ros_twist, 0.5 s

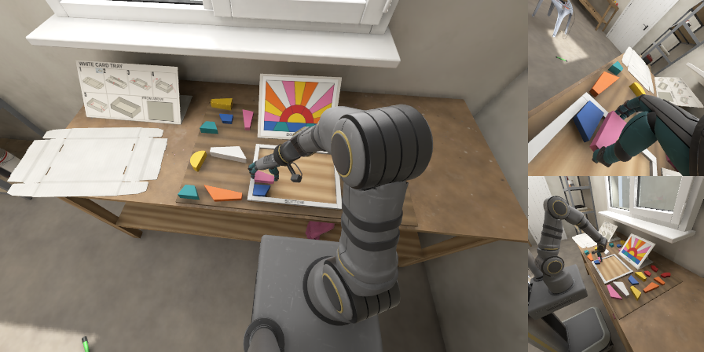R 376 199 61, 0 0 -100, 7 100 0, 63, tips 13 3 105, 17 78 106, 3 79 105. Base. Camera 7 166 691, 51 5 -86, 10 -100 0

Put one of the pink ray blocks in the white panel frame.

twist: {linear: {x: -0.003, y: -0.001, z: -0.016}, angular: {x: 0.00, y: 0.02, z: 0.05}}
gripper: {position: 0.048}
thumb: {thumb_x: 0.000, thumb_y: 0.000, thumb_z: 0.000}
index: {index_x: 0.000, index_y: 0.000, index_z: 0.000}
middle: {middle_x: 0.000, middle_y: 0.000, middle_z: 0.000}
cmd_vel: {linear: {x: 0.000, y: 0.000}, angular: {z: 0.000}}
